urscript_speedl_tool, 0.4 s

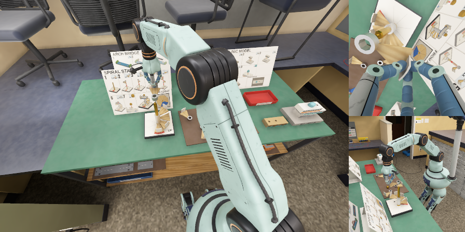R -107 442 524, 0 100 -2, -11 2 99, 0, tips 0 -8 146, 5 5 145, -5 5 145. Base. Camera 726, 0 81 58, 100 0 0

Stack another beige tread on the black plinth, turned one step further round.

speedl(in_tool([0.006, 0.002, 0.001, 0.00, 0.01, -0.04]), a=5)
rq_move(208)
set_thumb([0.000, 0.000, 0.000])
set_index([0.000, 0.000, 0.000])
set_middle([0.000, 0.000, 0.000])
set_base([0.000, 0.000, 0.000])
